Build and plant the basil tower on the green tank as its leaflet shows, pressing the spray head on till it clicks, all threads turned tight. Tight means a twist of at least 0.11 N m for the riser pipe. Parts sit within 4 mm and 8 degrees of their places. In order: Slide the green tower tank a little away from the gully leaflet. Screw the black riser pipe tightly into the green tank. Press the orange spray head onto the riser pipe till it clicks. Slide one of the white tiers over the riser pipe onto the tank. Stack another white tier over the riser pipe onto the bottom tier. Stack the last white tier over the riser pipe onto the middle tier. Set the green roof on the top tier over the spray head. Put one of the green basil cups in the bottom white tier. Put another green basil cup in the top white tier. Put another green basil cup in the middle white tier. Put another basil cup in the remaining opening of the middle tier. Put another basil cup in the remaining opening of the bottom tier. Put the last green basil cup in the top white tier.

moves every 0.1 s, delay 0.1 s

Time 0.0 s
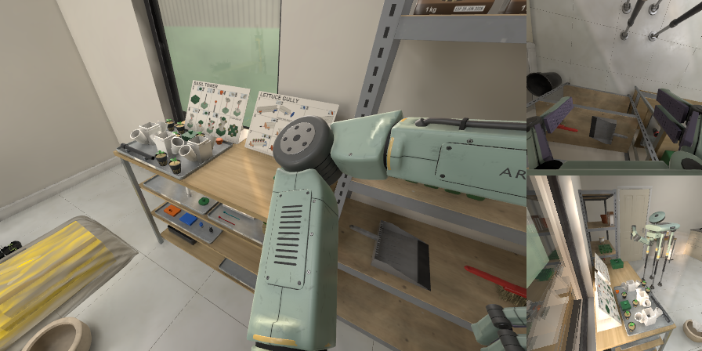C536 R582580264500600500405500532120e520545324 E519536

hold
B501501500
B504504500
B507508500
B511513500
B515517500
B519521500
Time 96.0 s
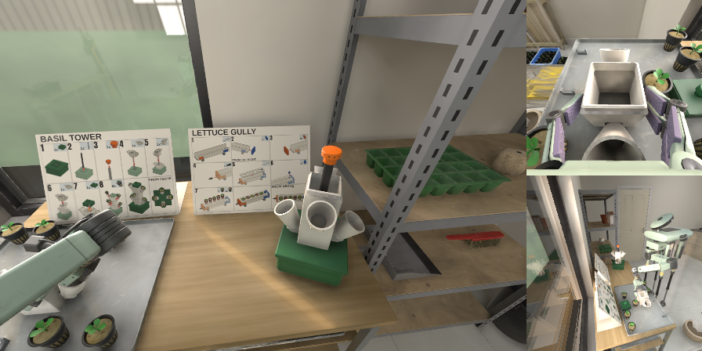C536 R373625312422562491489501599093e407566230 E482536

hold
hold
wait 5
R500499500501500499460
R500499500501500499460
R500500499500500500460
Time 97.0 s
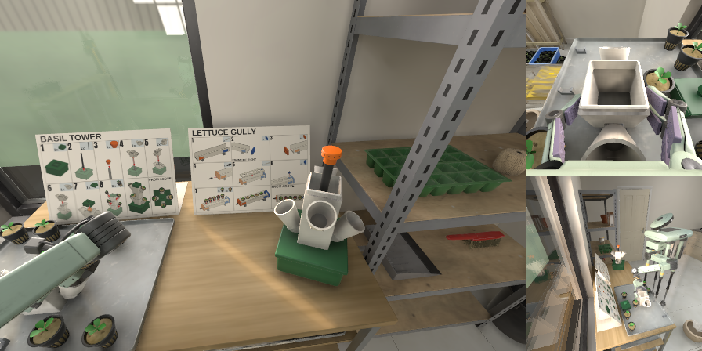C536 R373625312422562492490500599092e407567230 E482536

R500501500500500500460
R500500500500500500460
R500500500500500500490
R500500500500500500490
R500500500500500500490
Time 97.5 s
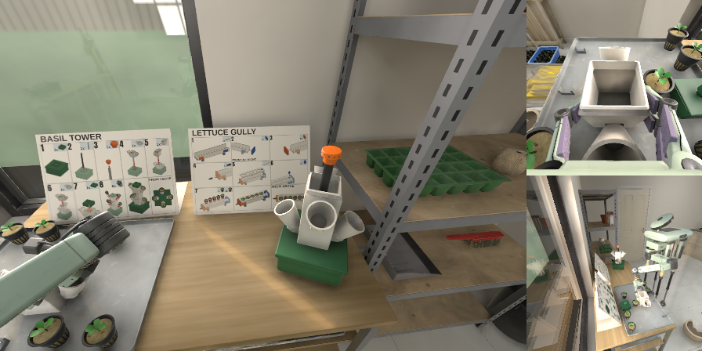C536 R373625312422562492490500599080e407567229 E482536

R500491500
R500475500
R504458501500502500500
R510448502500505500500
R518447504500511501500
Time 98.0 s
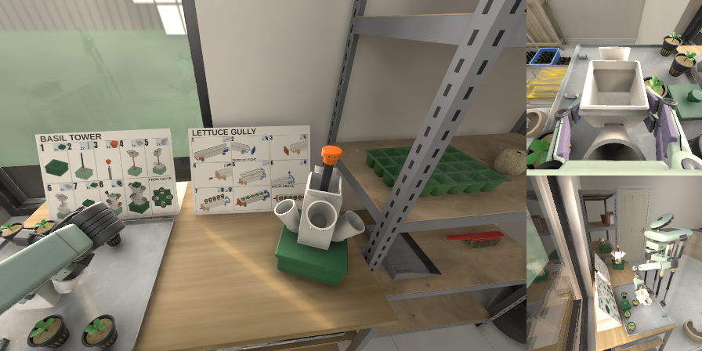C536 R374616312422562493491500600079e408562228 E482536

R526450506500517501500
R533453508500523501500
R537456509500525500500
R539458510500527500500
R541458511500529500500
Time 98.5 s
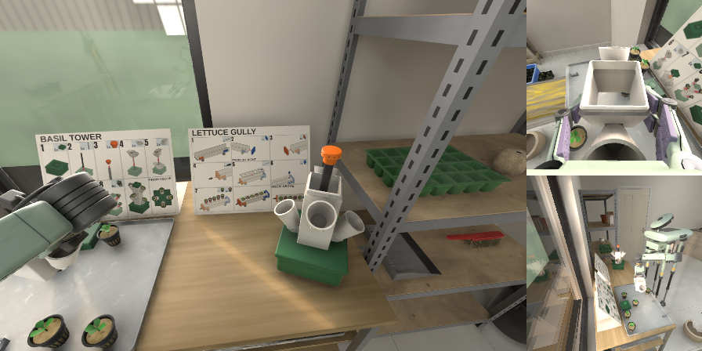C536 R387591315424562517522500598079e414552216 E482536

R540459510500530500500
R539459510500531500500
R538460510500531500500
R538460510500532500500
R537462509501532500500
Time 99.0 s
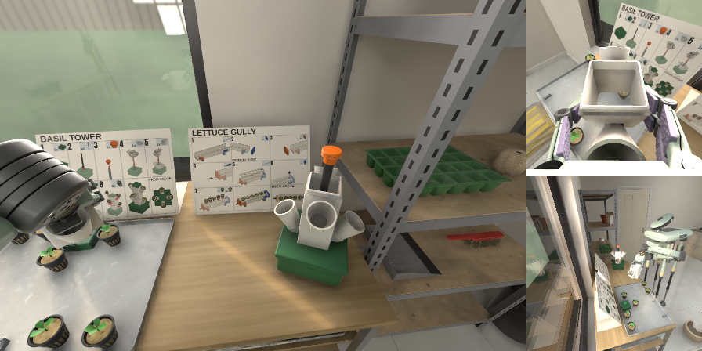C536 R408570320443563553569500573079e419554203 E482536

R536462509501532500500
R536464509501531500500
R537465509500532500500
R538467509500532499500
R540470509500532499500
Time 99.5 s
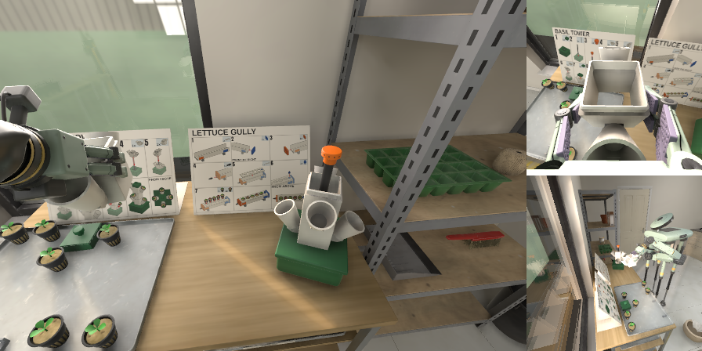C536 R427551324480562576597501525079e415562206 E482536

R542473509501532499500
R544475509501532500500
R544480509500531500500
R547483510500532499500
R549486510500532499500
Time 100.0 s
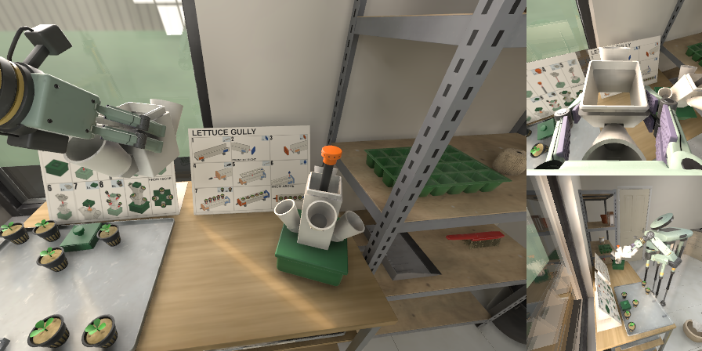C536 R449538329524563574595500469079e409563225 E482536

R550489509500532499500
R552493509501531500500
R553497509501531500500
R554499510500531500500
R554499510500531499500
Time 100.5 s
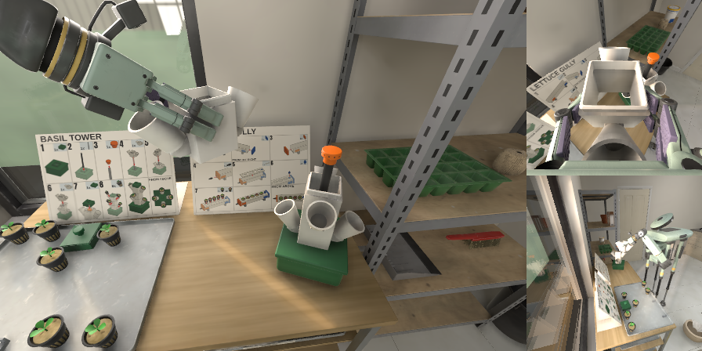C536 R475533334560562550564500423079e408563253 E482536

R556500510500531499500
R557500509500531500500
R557500509500529500500
R557499509500527500500
R557500510500526499500
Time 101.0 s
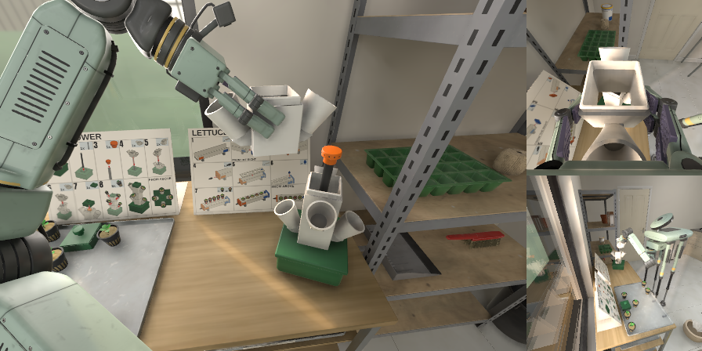C536 R504533338577563510513499401079e418562285 E482536

R556500510500524499500
R549502509501519499500
R536505506501513500500
R521505504500508500500
R508503502
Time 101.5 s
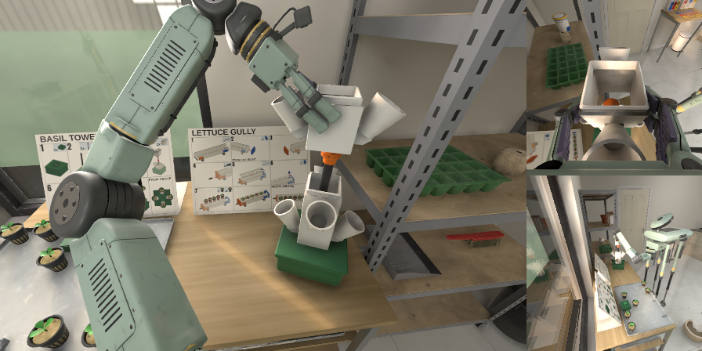C536 R530534343576562480475500403079e439559309 E482536

hold
hold
hold
hold
R499512501
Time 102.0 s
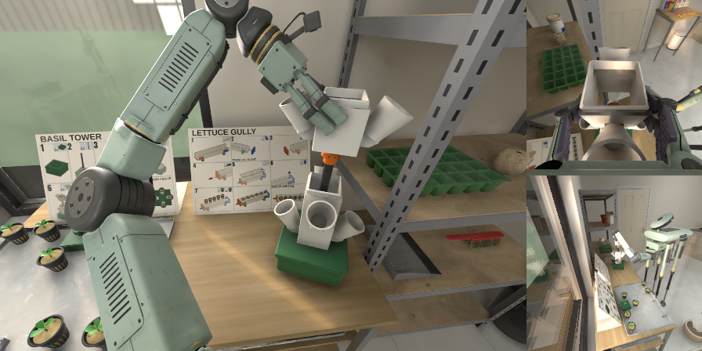C536 R532535344575562478472499404079e441559311 E482536

R498526502500500499500
R498541502
R499546501
R500543499
R499532500
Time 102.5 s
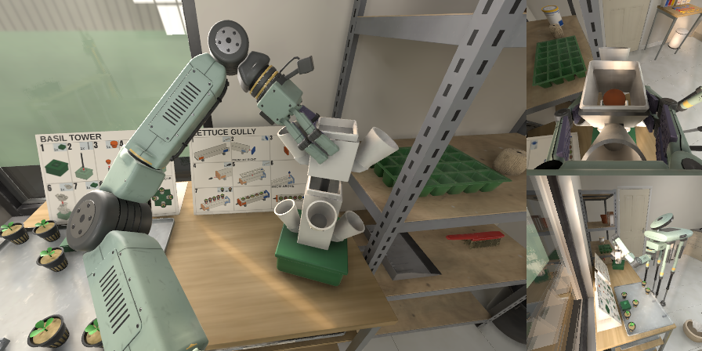C536 R532552344576561478472500404079e436571310 E482536

R499521500
R500513500
R500510500
R500509500
R500506500
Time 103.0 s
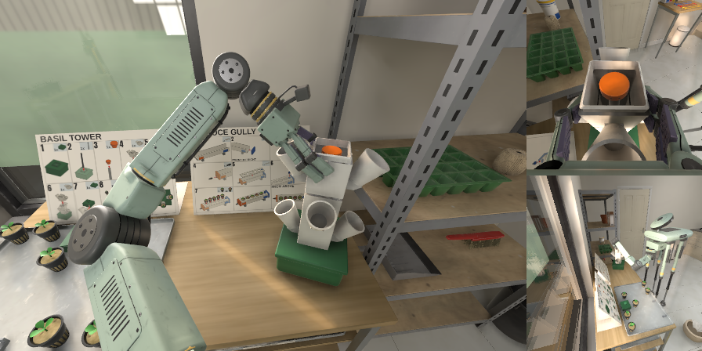C536 R531561344576562478472500404079e434579309 E482536

hold
hold
R500500500500500500513
hold
hold
hold
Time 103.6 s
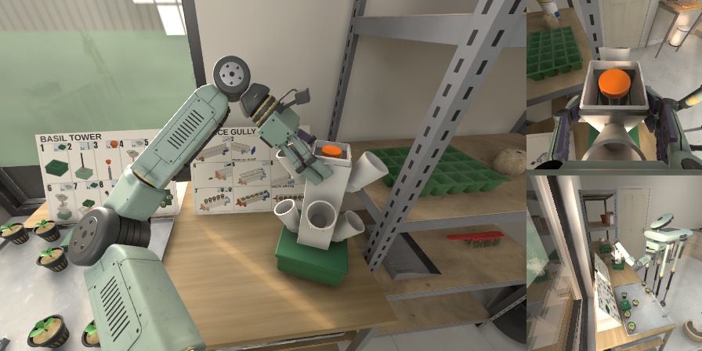C536 R532562344575562478472499404083e433579308 E482536

hold
hold
R493494502
R481483505
R466479507500497500500
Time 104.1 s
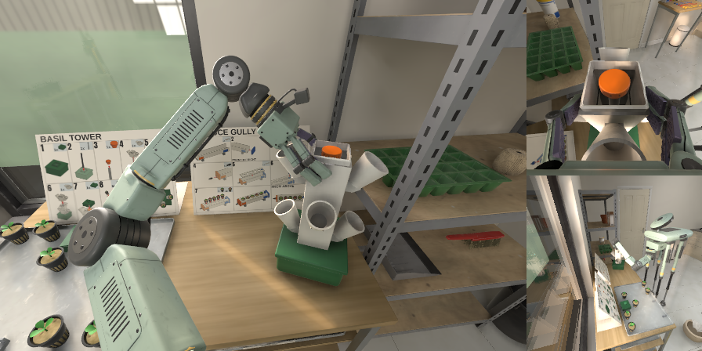C536 R531562344576562478472499404093e433579308 E482536

R454483508498492501500
R446495507497486502500
R444507506496481503500
R444516504495478503500e467508456
R444519503494476503500
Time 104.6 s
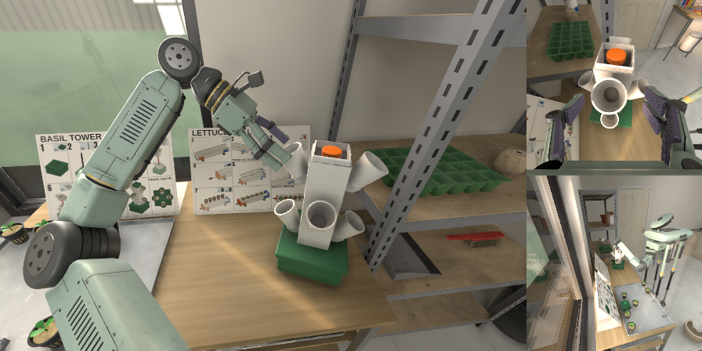C536 R508556348577563489490496401092e423577297 E482536

R443519503493475503500
R444519503493473503500
R444519504493472504500
R443519504493470505500
R444518503493470504500
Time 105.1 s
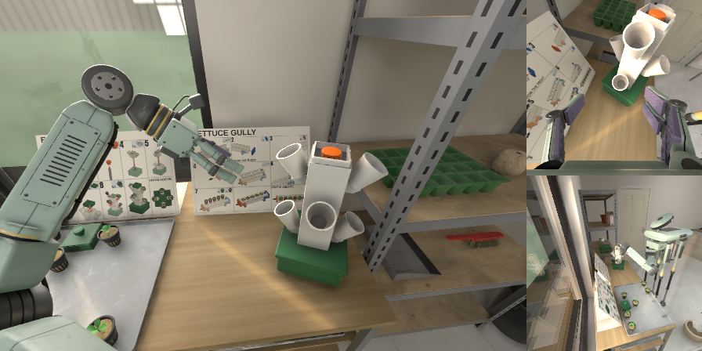C536 R478567350572567517536485408093e410582273 E482536

R444519503493469504500
R445519503492469504500
R445518503492469505500
R446517503492469505500
R445518503493469504500
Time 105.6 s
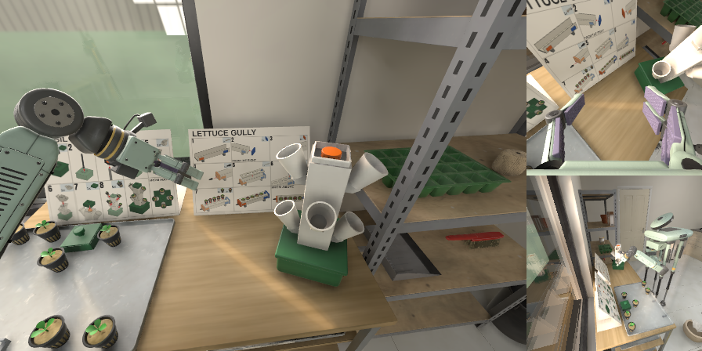C536 R450577351551575542579478443093e405580252 E482536

R446517503493470504500
R445518502493469504500
R444518502492468505500
R444518502492469505500
R443518502492469504500
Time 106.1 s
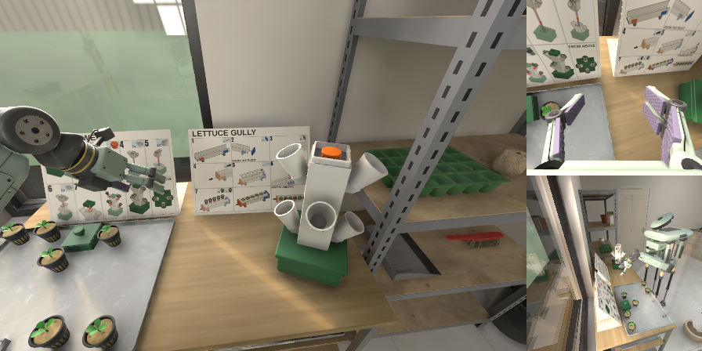C536 R422586352519584551598480496093e405573240 E482536

R442519502493470504500
R443519502494471504500
R442519502493472505500
R444518501493474504500
R445518502494475504500
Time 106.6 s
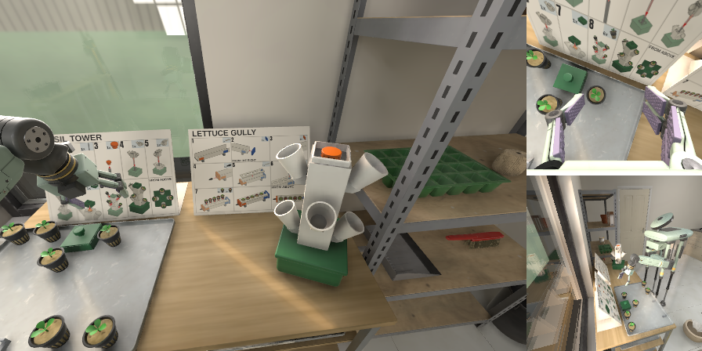C536 R391596353489591541587489548093e406565241 E482536

R444521502495476504500
R446524503495479503500
R458526502496484502500
R473529502498490502500
R489524502
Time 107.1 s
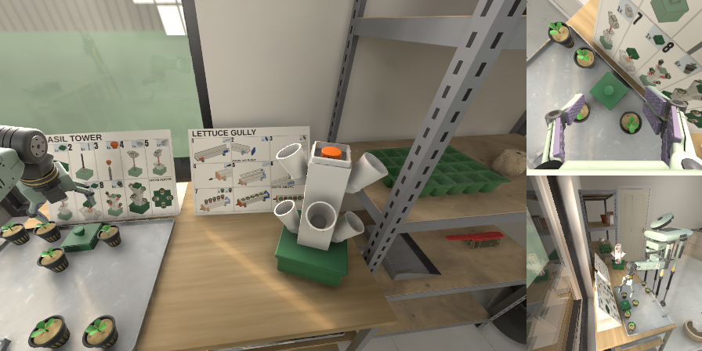C536 R364607353472593524562499578092e407565253 E482536

R497513501500499501500
R500503501
hold
hold
hold
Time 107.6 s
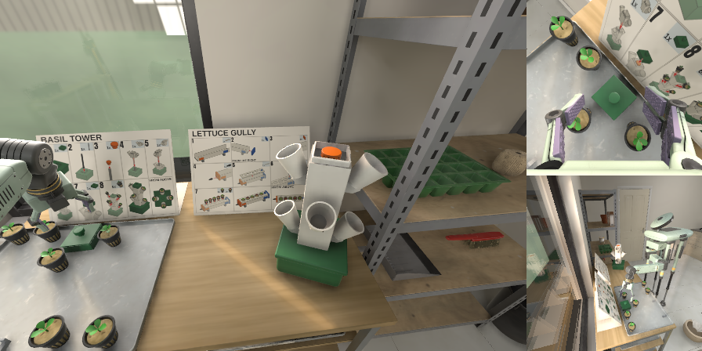C536 R361613353469593522559500581092e407567254 E482536

R502516499500500500460
R502531498500500499460
R501537498499500499460
R500528500500500500460
R501516500500501500462
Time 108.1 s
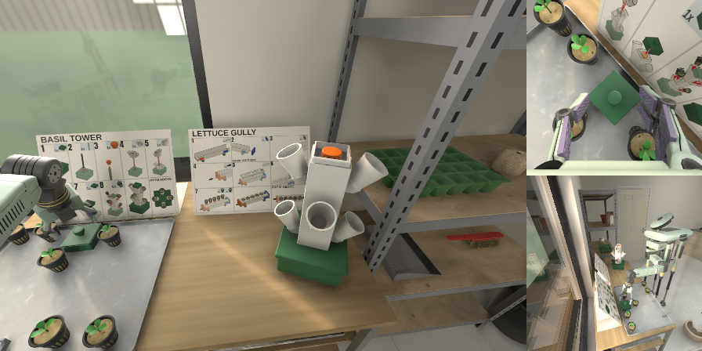C536 R362624353470593522559500581073e406572253 E482536

R501506500
hold
hold
R500500500500500500460
R500500500500500500460
